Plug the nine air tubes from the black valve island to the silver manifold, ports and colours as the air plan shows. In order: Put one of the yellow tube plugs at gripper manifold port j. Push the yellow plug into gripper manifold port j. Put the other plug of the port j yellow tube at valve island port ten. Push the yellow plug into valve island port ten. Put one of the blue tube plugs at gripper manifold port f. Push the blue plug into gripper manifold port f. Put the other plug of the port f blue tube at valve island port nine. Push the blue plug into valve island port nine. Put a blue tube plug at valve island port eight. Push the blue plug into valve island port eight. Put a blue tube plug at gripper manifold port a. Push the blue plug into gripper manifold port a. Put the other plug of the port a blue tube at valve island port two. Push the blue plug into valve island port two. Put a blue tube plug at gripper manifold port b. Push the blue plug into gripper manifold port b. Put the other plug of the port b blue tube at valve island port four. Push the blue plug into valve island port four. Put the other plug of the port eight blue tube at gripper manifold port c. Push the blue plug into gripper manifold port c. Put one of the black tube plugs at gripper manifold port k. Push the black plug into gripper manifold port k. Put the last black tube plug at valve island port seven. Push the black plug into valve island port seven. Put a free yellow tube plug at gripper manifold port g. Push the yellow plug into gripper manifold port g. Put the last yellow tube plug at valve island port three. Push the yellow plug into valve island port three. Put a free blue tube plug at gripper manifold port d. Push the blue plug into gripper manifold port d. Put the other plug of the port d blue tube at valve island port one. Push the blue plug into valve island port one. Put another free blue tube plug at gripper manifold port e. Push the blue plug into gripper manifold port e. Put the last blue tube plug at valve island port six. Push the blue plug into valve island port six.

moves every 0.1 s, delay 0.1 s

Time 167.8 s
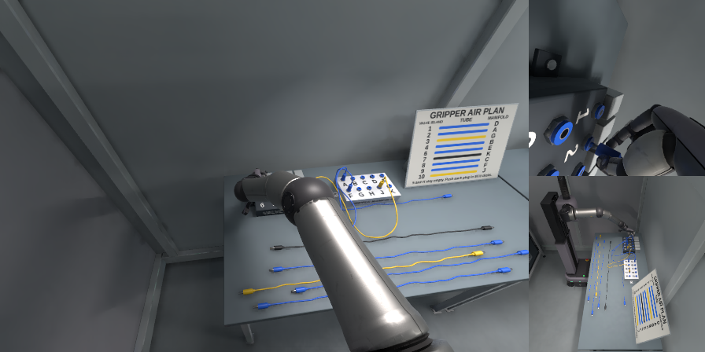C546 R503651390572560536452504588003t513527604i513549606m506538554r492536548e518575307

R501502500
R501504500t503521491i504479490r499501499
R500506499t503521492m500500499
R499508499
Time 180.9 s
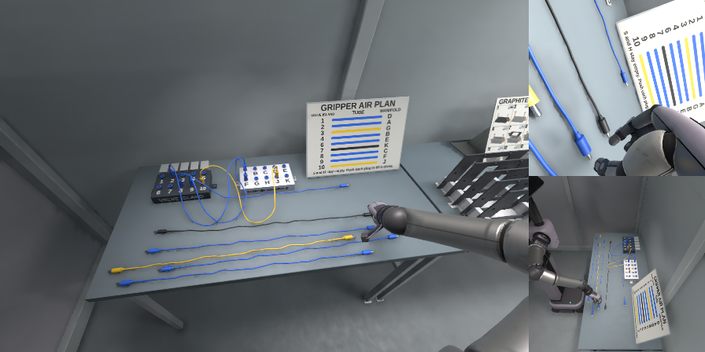C546 R592656348537593503491500600010t513523604i513556605m506537562r492534555e599564272

R483528504502499479500
R491526504503498476500
R501521502503498475500
R505516501503498476500e479516527
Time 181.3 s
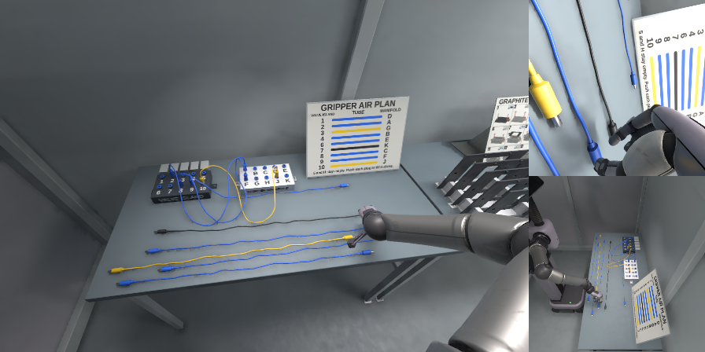C546 R589662349553585505490501600010t513523604i513556605m506537562r492534555e593567282

R504512500503499482500
R503509500
hold
hold
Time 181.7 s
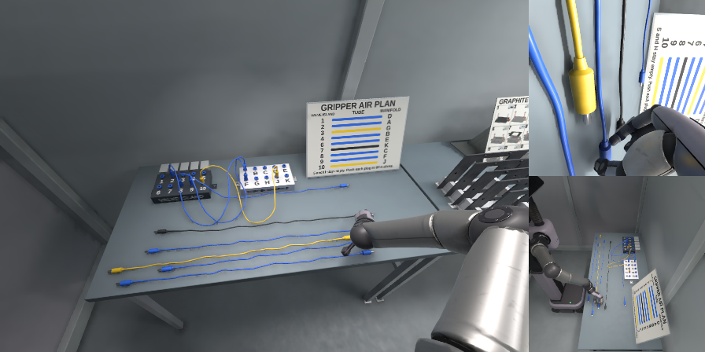C546 R591667350570571508489500599010t513523604i513556605m506537562r492534555e587571289

hold
hold
Rt501505499i501496499m500500499r500500499
Rt501506499i501495499m500500497r500500497
Rt501507499i501494499
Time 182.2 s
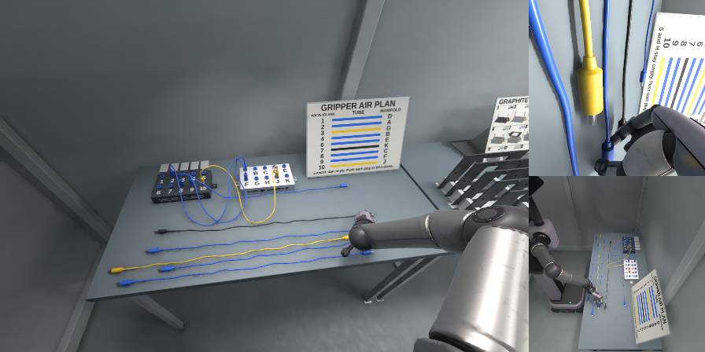C546 R592667350571570508489500599008t512525604i513555605m506537562r492534555e587572290

R499499499t501506499i501494499m500500497
Rt501506498i501494498m500500497r500500498
Rt501506498i501492498r500500498
Rt500502499i500497499m500500497r500500498
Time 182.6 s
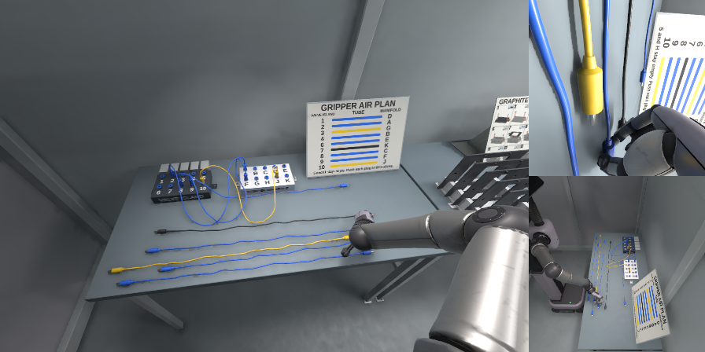C546 R592667350571570508489500599003t513529603i513552604m506537558r492534552e587572289

Rt500499500i500499500r500500498
R500498500m500500498r500501498
R499491500t500503500i500498500r500501499
R498482500500500502500
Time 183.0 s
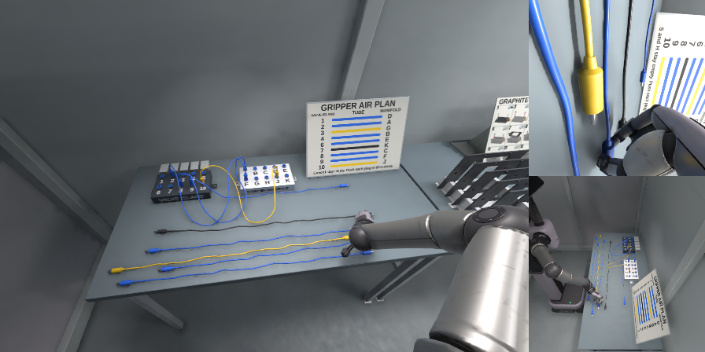C546 R591667350571570508489500599004t513527603i513552604m506537555r492534549e587572289

R495470499501501507500r500501500
R489461498501502512500i500496499m500500501
R478456498502504517500t500503499e521479470
R466456499502505520500
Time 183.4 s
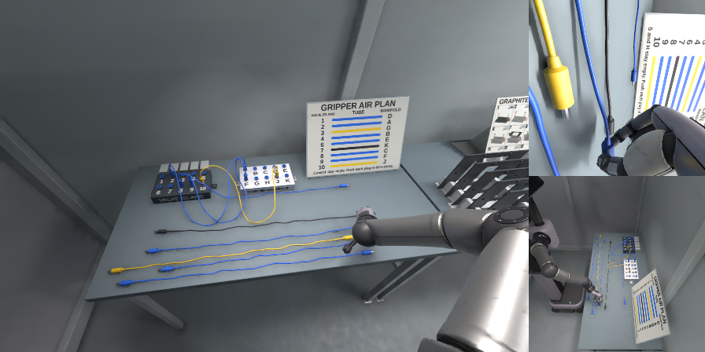C546 R590660350567574508490499599003t513528604i513552605m506537555r492535549e590567285

R453460500503505522500i501496499
R443465501503505522500t501504499
R438470501503505522500
R436472501502505522500e494489504
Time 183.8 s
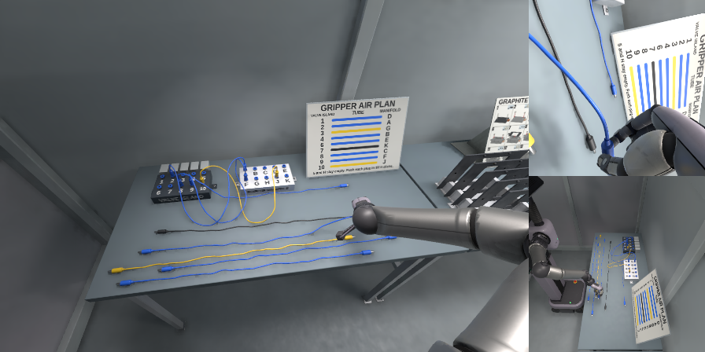C546 R578649350550586507496494600003t512528604i513552605m506537556r492535549e594562279

R436473500502505522500e493492506
R436473500502505522500e491491508
R435473500502505522500t500505499i500495499e490492510
R436474500502505522500t500506498i501493498m500500499r500500499
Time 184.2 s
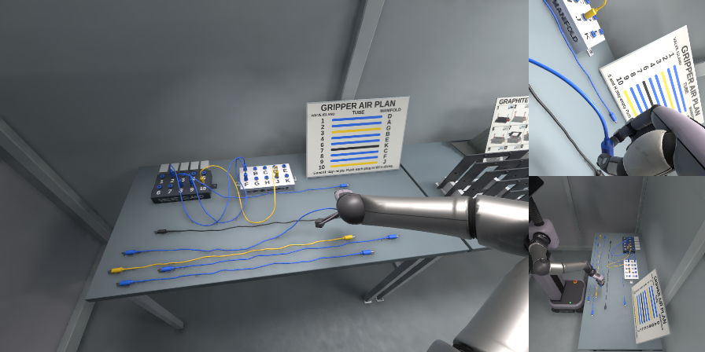C546 R558641350529595507503492600003t513529604i513552605m506537556r492535549e592559281

R438475500502504521500t500507498i501492498m500501498
R441476500502504520500t500508497i501491497r500501498
R447479500502504518500t501510497i502490497m500501498
R454482500502503515500i502490496
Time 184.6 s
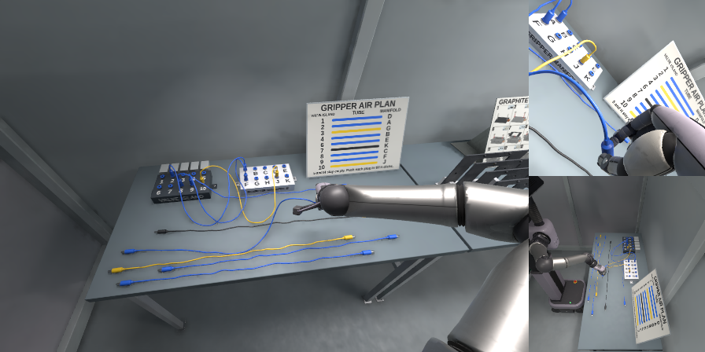C546 R539633350508599509509491599002t512529604i513551605m506538554r492536548e588556284

R468487500502502511500t501511497i502489496
hold
Rt501507498i500493498
Rt501504499i500497499
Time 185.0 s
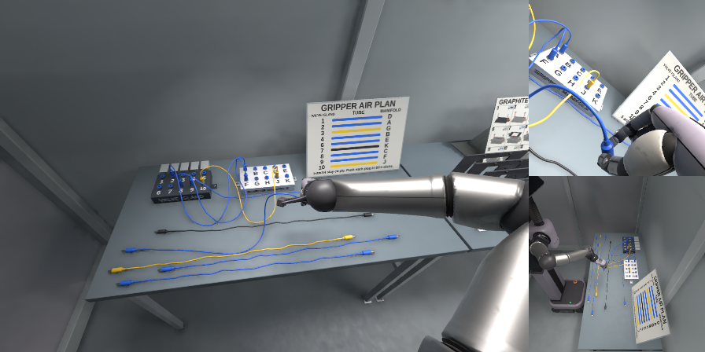C546 R527629351495599510514490599002t512529604i514551605m506538553r492536547e585555287

Rm500499501r500499501
Rm500499502r500499502
Ri501495499
B507503500
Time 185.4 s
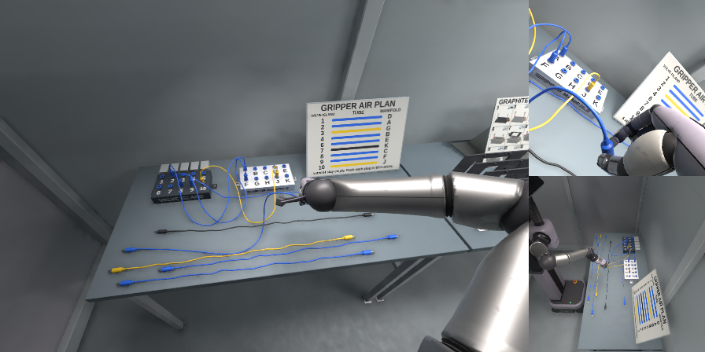C546 R527628351493599511514490599003t512529604i513552605m506537554r492535548e585555287

B520508499
B536513498
B546517498
B548518498
